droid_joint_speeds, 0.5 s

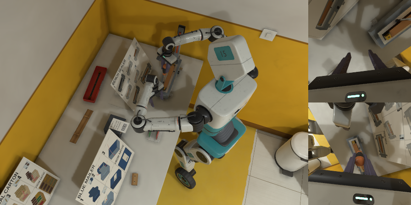R joints 111 3 -100 71 112 -89 157, 480 29 228, 0 0 -100, 100 -2 0, 29. L joints 73 47 -77 109 -90 93 57, 395 176 77, -15 -11 -98, -7 -99 12, 70. Torso joints 330. Base. Camera -258 925 1788, 33 -37 -87, -69 -72 4

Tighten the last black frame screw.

[0.02, 0.00, 0.02, -0.01, 0.00, -0.02, -0.39, 1.00, 0.00, 0.00, 0.00, 0.00, 0.00, 0.00, 0.00, 0.45, -0.001, 0.000, 0.000, 0.000]
